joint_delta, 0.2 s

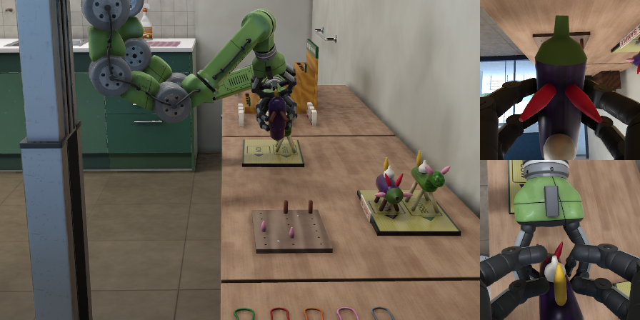R joints -14 1 49 85 157 138 162, 529 37 287, 24 54 -80, 97 -14 20, 22, tips 18 -19 131, 18 19 131, -18 19 131, -18 -19 131. L joints 5 7 29 71 111 -130 -124, 531 20 202, -1 -88 -47, 100 -4 6, 39, tips 19 27 146, 18 -28 146, -18 -29 146, -18 30 146. Torso joints 780. Base. Camera 357 -1936 646, 3 96 -27, 100 -3 0

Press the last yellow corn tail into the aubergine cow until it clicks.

R503497518499485527486500t500500500i500500500m500500500r500500500 L500500500500501500501485t500476491i499534486m499536484r499466487 B500500500
